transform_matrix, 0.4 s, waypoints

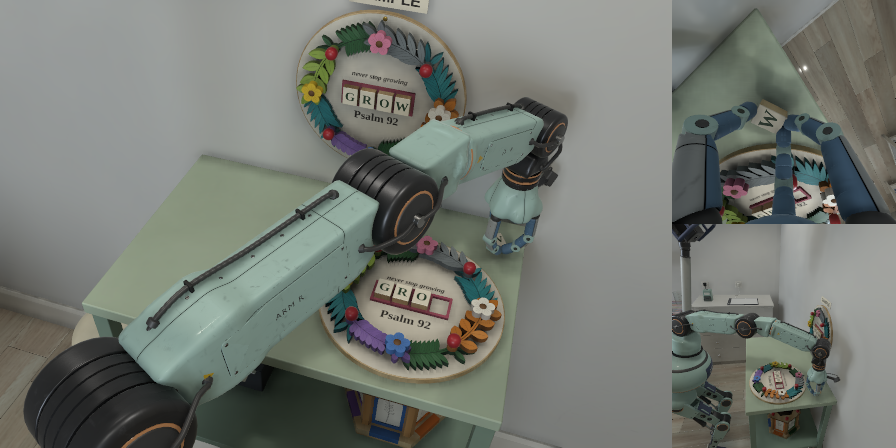R 597 -343 33, 0 -1 -100, -91 -41 0, 23, tips 0 -42 147, 8 3 146, -7 3 146. Base. Camera -280 -272 812, 72 19 -67, 29 -96 4
matrix: 0.414 -0.910 0.003 0.597 -0.910 -0.414 -0.008 -0.343 0.008 0.001 -1.000 0.033; gripper: 0.023; thumb: 0.000 -0.042 0.147; index: 0.008 0.003 0.146; middle: -0.007 0.003 0.146
base: 0.000 0.000 0.000

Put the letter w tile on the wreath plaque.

matrix: 0.305 -0.952 0.032 0.551 -0.951 -0.306 -0.051 -0.323 0.058 -0.015 -0.998 0.071; gripper: 0.008; thumb: 0.000 -0.035 0.147; index: 0.006 -0.001 0.144; middle: -0.005 -0.002 0.144
